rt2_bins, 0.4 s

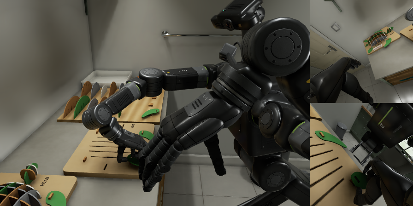R 457 46 838, -4 0 -100, -99 -16 4, 29, tips 16 17 107, 16 78 108, 6 44 64, -10 42 57, -22 42 52. L 378 472 1109, 0 0 -100, -100 0 0, 96, tips 15 12 123, 21 -106 124, 4 -106 125, -13 -107 122, -28 -104 102. Base. Camera 454 799 1362, -9 -92 -38, -100 10 -1

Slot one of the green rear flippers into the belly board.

0 129 127 125 117 134 140 218 128 128 128 128 128 128 128 128 128 128 128 128 128 128 128 128 128 128 128 128 128 0 128 128 128 128 128 128 128 128 128 128 128 128 128 128 128 128 128 128
